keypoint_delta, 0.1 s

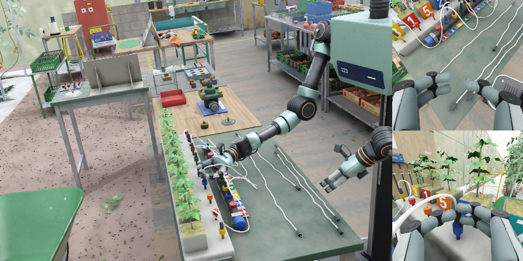R -64 732 1260, -70 8 -71, -71 -4 70, 2, tips 0 -11 129, 12 6 131, -12 10 131. L 338 704 1065, -61 73 30, 61 20 76, 20, tips 0 19 129, 12 -18 131, -12 -18 130. Base. Camera 843, -5 40 92, 99 12 0

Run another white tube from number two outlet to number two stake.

R502513503497505503504505497t500522482i500480485m500480486 L498500500504501503498500496t500501500i500499501m500500500 B500500500
